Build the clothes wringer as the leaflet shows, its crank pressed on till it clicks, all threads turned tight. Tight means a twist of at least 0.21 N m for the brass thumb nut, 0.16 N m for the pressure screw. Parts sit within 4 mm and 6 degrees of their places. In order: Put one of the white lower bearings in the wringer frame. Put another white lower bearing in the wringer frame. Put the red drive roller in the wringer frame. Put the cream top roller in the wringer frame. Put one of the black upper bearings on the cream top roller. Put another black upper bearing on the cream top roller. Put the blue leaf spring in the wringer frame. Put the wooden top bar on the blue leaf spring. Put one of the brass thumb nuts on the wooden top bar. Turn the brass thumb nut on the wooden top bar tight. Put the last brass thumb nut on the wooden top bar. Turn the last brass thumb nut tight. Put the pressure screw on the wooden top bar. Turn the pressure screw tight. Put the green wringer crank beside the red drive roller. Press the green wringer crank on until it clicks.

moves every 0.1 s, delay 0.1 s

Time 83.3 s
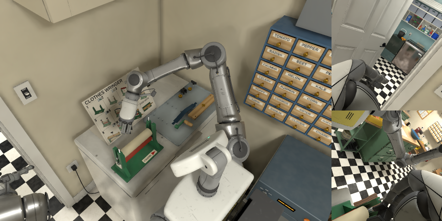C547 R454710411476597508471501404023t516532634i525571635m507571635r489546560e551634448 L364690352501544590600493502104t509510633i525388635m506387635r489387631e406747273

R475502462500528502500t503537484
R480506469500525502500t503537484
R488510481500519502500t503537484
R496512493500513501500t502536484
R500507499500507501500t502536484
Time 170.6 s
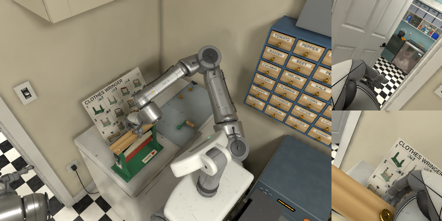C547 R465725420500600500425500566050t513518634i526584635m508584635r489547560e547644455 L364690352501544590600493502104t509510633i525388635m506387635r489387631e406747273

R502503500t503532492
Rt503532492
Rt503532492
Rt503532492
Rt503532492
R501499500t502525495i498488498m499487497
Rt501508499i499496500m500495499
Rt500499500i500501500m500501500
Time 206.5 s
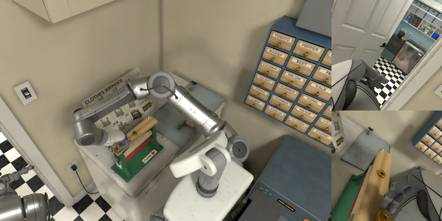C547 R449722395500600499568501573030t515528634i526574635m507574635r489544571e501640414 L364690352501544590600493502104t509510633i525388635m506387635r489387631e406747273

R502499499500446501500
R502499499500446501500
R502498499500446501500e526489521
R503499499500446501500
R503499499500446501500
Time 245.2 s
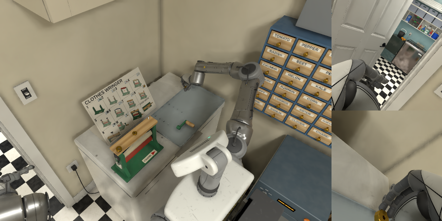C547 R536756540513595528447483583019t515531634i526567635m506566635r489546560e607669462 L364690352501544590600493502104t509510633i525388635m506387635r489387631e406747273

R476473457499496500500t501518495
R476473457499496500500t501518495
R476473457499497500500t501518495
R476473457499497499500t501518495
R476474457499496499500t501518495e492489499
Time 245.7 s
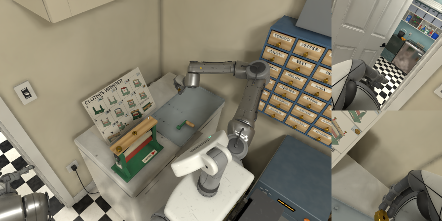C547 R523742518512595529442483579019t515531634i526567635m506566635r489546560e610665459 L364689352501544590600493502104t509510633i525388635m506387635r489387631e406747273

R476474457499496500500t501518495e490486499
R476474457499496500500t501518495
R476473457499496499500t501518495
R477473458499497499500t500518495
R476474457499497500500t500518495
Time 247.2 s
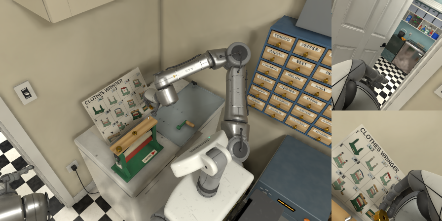C547 R482711448506595530426484566019t515531634i526567635m506566635r489546560e570638454 L364690352501544590600493503104t509510633i525388635m506387635r489387631e406747273

R497515491t500518495
R501510498499499501500t500518495
R502503500t500518495
Rt500518495
Rt499518495
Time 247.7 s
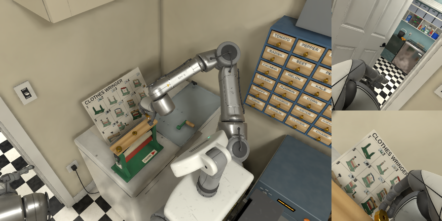C547 R480717444505595529425484564019t515531634i526567635m506566635r489546560e566639454 L364690352501544590600493502104t509510633i525388635m506387635r489387631e406747273

Rt499518495
Rt499518495
R502499501t499518495
R503500502t499518495m500493497
Rt499518495
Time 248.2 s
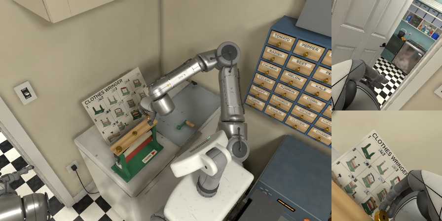C547 R480717444505595529425484564019t515531634i526567635m506566635r489546560e567639454 L364690352501544590600493502104t509510633i525388635m506387635r489387631e406747273

Rt499518495
Rt499518495
Rt499518495
Rt499518495
R501498500501500499500t499518495
R501498499502500498500t499518495
R501499499503499498500t499518494
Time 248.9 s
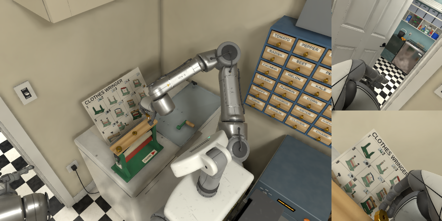C547 R480717444507595531424485564019t515531634i526567635m507566635r489546560e566639454 L364690352501544590600493502104t509510633i525388635m506387635r489387631e406747273

R502499499503499499500t499518494
R502499499503500499500t499518495
R502500499t499518495
R501503499501500499500t499517495
R501504499t499518495
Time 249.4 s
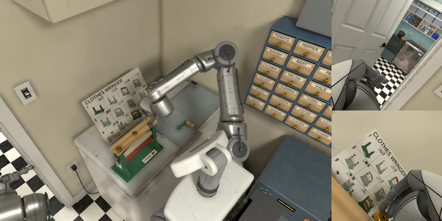C547 R480717444508593535424484563019t515531634i526567635m507566635r489546560e563638453 L364690352501544590600493502104t509510633i525388635m506387635r489387631e406747273

R502504500t498518495
R502504500t498518495
R502505500t498518495
R502505500t498518495
R501504500t498518495
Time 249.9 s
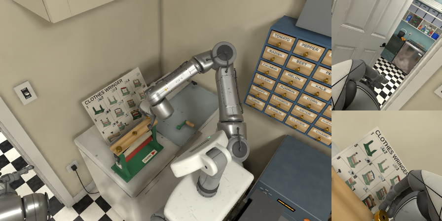C547 R480720444509593535424484563019t515531634i526567635m507566635r489546560e562639454 L364690352501544590600493502104t509510633i525388635m506387635r489387631e406747273

R501502500t498518495
Rt498517495
R501500499t498517495
Rt498517495
Rt498517495
R501499500t498517495
Rt498517495
Rt498517495
Rt498517495
Rt498517495
Rt498517495
Rt498517495
Rt497517495
Rt498513496i499492498m500495498
Rt499504499i500497499m500498499
Rt500499500i500501500m500501500
hold
Ri500501500m500501500
Rt500500499i500501500m500501500
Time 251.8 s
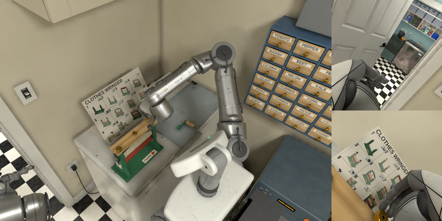C547 R480720444509593535424484563023t515530634i526569635m507567635r489546560e561639454 L364690352501544590600493502104t509510633i525388635m506387635r489387631e406747273

Rt500498500i500503500m500503500
Rt499495500i500505500m500508500r500499503
Rm500507500r500498506
Rt500498500m500504500r500497507
Rt500501500r500498507
R502500500r500499505
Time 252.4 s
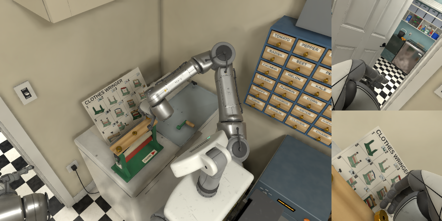C547 R480721444509593535424484562033t514525634i526574636m507575635r489544567e561639454 L364690352501544590600493502104t509510633i525388635m506387635r489387631e406747273

R502501500498500501500
R502501500495500501500
R502500501493499502500r500500501
R503499502492499503500
R503499502490499503500
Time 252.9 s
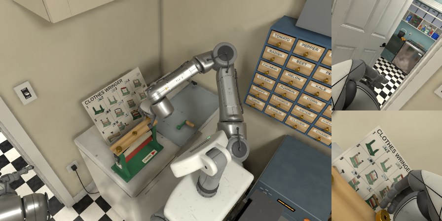C547 R480721444507596528423487563032t515527634i526574636m507575635r489543571e566642456 L364690352501544590600493502104t509510633i525388635m506387635r489387631e406747273

R502500501490499502500
R502500501490500502500
R501500501490500503500
R501500502490499503500
R502500502491499503500
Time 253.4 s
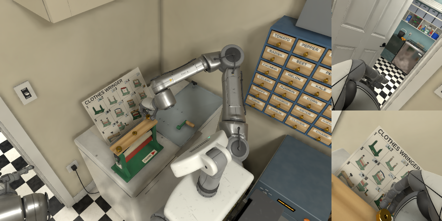C547 R480722444502600509423496564032t515527634i526574636m507575635r489543571e575647460 L364690352501544590600493502104t509510633i525388635m506387635r489387631e406747273

R502500501492499502500
R502500500495500501500
hold
hold
hold
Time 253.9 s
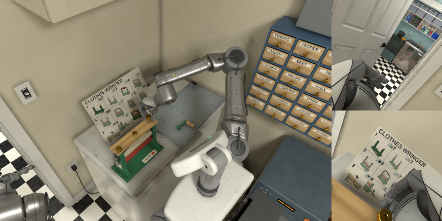C547 R480722444500600500423500564032t515527634i526574636m507575635r489543571e578649461 L364690352501544590600493502104t509510633i525388635m506387635r489387631e406747273

hold
hold
R502499499
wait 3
R501499501500501500500t501504500i500496500m500497500
R501499501500503500500t501505500i500495500m500495500
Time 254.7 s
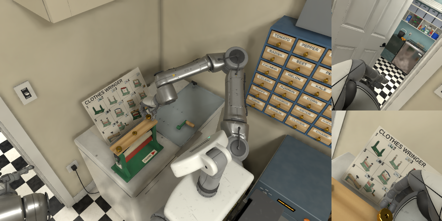C547 R480722444500600500423500564032t515527634i526574636m507574635r489543571e578649461 L364690352501544590600493502104t509510633i525388635m506387635r489387631e406747273

R501500500500511500500t501505500i500494500m500495500
R501500499500522500500t500504499i499498499m500498499e477488494
R500499499500536500500t501517495i498492497m500493497r500501498
R500499499501547500500t503529489i498486495m499487494r500500497
R500499500501553499500t503533486i498483494m499484493r500500497e442484484
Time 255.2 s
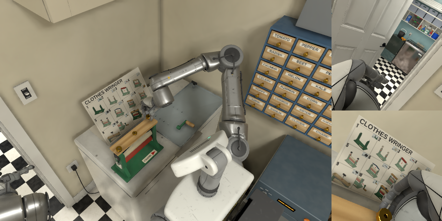C547 R480722444500600499456501590020t516533634i525569635m507570635r489544570e564643457 L364690352501544590600493503104t509510633i525388635m506387635r489387631e406747273

R501499500501554499500t503533486i498483494r500500497
R501499500501554499500t503532486m500486494r500500497
R501499501501554499500t503529488i497485495m500488495r500500497e455503489
R501499501500554499500t502526490i496487496m500490496r500500497e462503489
R501499501500554500500t501522492i497489497m500492497r500501497e469501487
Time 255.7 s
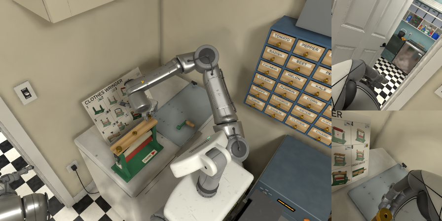C547 R480722444500600500553501585017t516534633i527568635m506567634r489544566e540641450 L364690352501544590600493503104t509510633i525388635m506387635r489387631e406747273

R502499501501554500500t501518494i497491497m500494498r500501497
R502499501500554500500t500515496i498492498m500495499r500501497e483512501
R502499501499554500500t500512496i498493498m501496498
R502499500500554500500t500511497i499494498m501497498r500501498
R502499500500554500500t500510497r500502499e505513511
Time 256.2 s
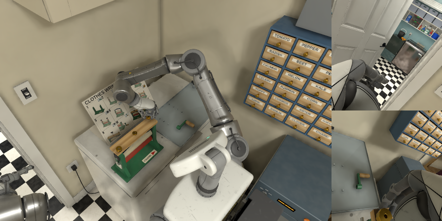C547 R480722444499600500600501498019t516533634i526569635m506568635r489545561e533646450 L364690352501544590600493503104t509510633i525388635m506387635r489387631e406747273

R502499500499554500500t500512497i498493498m500496499
R503499500499554500500t500517495i498491497m500494498
R503499500499554501500t501520494i498489497m500493498
R503499500499554501500t501520493i498490497
R503499500499554501500t500519494
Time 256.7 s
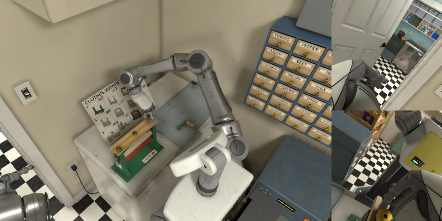C547 R480722444500600501551501414018t516533634i527568635m507568634r489547560e547649458 L364690352501544590600493502104t509510633i525388635m506387635r489387631e406747273

R503499500499554501500t500517495i498492498m500495498e547505513
R503499499499554501500t500516495i498493498e552508512
R503499499499554501500t500515495m500496498
R503499499500555501500t500514496i498494498m500497499e549501501
R502499499500555501500t500513496e546501498
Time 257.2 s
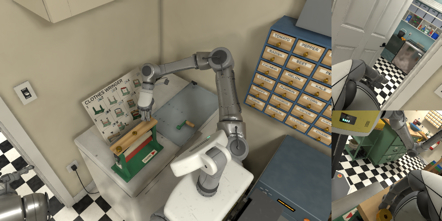C547 R480722444501600501453501412019t516533634i526568635m507568634r489547560e573650461 L364690352501544590600493502104t509510633i525388635m506387635r489387631e406747273

R502499499499550502500t500514496i498493498m500496499e536498495
R502499498499531502500t500516495m500495498
R501499498500511501500t500516495i498492497
Rt500516495m500494498
Rt500516495
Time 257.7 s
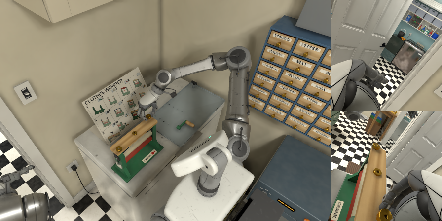C547 R480722444500600500412500452019t516533634i526568635m506568634r489547560e583648459 L364690352501544590600493502104t509510633i525388635m506387635r489387631e406747273

Rt500513496i499494498m500496498
R501499499500499501500t500504499i500498500m500499500
R501499499500497500500t500499500i500500501m500501500
R501499499500489500500i500501500
R501499499500478500500t500499500m500501500
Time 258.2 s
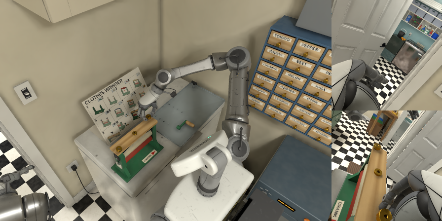C547 R480722444500600500416500445022t515531634i526569636m506570635r489547560e583649460 L364690352501544590600493502104t509510633i525388635m506387635r489387631e406747273

R501500500500464500500i500501500m500501500
R501500500500453500500t500498500i500503500m500503500
R500500500499447500500t500498500i500503500
R500500500499446500500
R500500499500446499500t500498500i500502500r500498504
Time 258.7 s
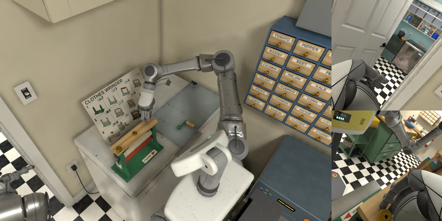C547 R480722444499600500487499401027t515529634i526572635m506573635r489547560e564658465 L364690353501544590600493503104t509510633i525388635m506387635r489387631e406747273

R501499499501446499500m501501500r500497507e446504494
R501499499501446499500r500497507
R501499499501446499500i500501500r500499506
R500500499501446499500r500500504e460499487
R500500499501447499500m500501500r500500503e465487481
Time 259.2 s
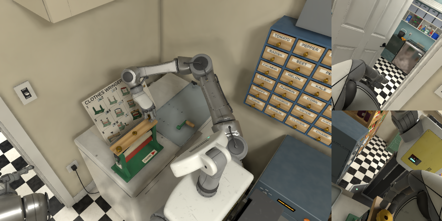C547 R480722444499600499578500437030t515528634i526574635m507574635r489544570e541659461 L364690352501544590600493503104t509510633i525388635m506387635r489387631e406747273

R501499499502446500500e472472474
R502498499502446500500e479464470
R502498499502447500500e488470475
R502498500501446500500e496472478
R502499501501446500500e504475483
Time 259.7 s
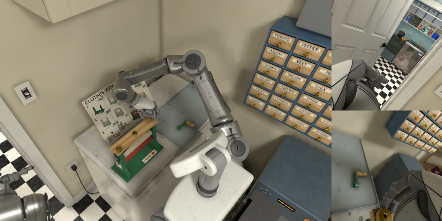C547 R480722443499600499594501533030t515528634i526574635m507574635r489543571e534643448 L364690352501544590600493502104t509510633i525388635m506387635r489387631e406747273

R502499501501446500500
R502498501501446500500
R502498500501447501500e528490504
R502499500501446501500
R502499500501446501500
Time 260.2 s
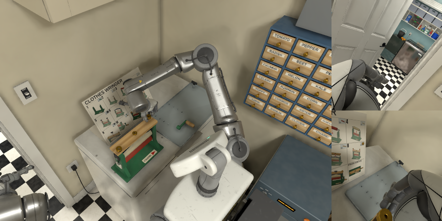C547 R480722444501600500521500598031t515528634i526574635m507574635r489543571e547636449 L364690352501544590600493502104t509510633i525388635m506387635r489387631e406747273

R501499500500446501500
R502499500500446501500
R502499500500446502500
R502498500499450502500
R502498501500469502500
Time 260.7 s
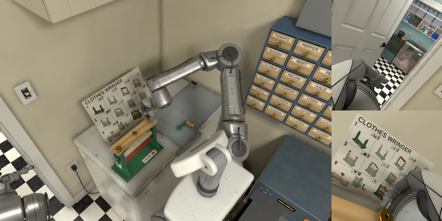C547 R480722444501600500429501571031t515528634i526574635m507574635r489543571e575645459 L364690352501544590600493502104t509510633i525388635m506387635r489387631e406747273

R501499501500489502500
hold
hold
R502499499
hold
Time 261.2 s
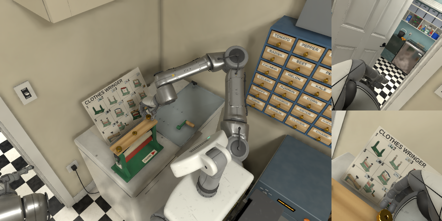C547 R480722444500600500423500563031t515528634i526574635m507574635r489543571e578647460 L364690352501544590600493502104t509510633i525388635m506387635r489387631e406747273

Rt500503500i500497500m500497500
R501499500500502500500t501504500i500496500m500496500
R501499500500508500500i500496500m500496500
R501499499500516500500t501504500i500496500m500496500e483490495
R501499499500528500500t501510498i499496499m500497499r500500499
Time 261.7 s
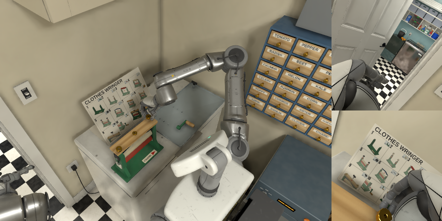C547 R480722444499600500431500573023t515531634i526570635m507570635r489543571e575645459 L364690352501544590600493503104t509510633i525388635m506387635r489387631e406747273

R500499499500542499500t502526491i498488496m499489495r500500497e453481487
R500499499500551499500t505539482i497481493m499482491
R500499500501554499500t504535484i497483493m499484492r500500497
R500498500501554499500t503534485i497483494m499483493r500500497e447493483
R501498501501554499500t503531487i497484495m499485494r500500497
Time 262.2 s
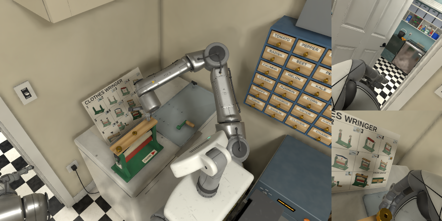C547 R480722444500600499516501599018t516534633i526568635m506569634r489543567e549638451 L364690352501544590600493503104t509510633i525388635m506387635r489387631e406747273

R501498501501554499500t502528489i498486496m500486495r500500497
R502499501500554499500t502524491i498489496m500490496r500501497e466509494
R502499501500554500500t501518494i498491497m500492497r500501497
R502499501500554500500t500513496i498494498m500495498r500501497
R502499501500554500500t500510498i499495499m500496499
